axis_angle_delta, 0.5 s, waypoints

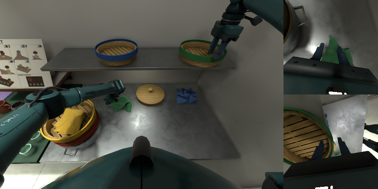R 587 -337 394, 0 0 -100, -100 -1 0, 45. L 588 224 59, 25 48 -84, 89 -46 1, 43. Base. Head 0 46. Camera 110 0 612, 70 0 -72, 0 -100 0

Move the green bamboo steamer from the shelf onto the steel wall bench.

right position: 0.0 0.0 -3.9; rotation: -1.00 0.02 -0.09 0.5
left position: 0.0 0.0 0.0
base: 0.0 0.0 0.0
head: 0.1 -0.1
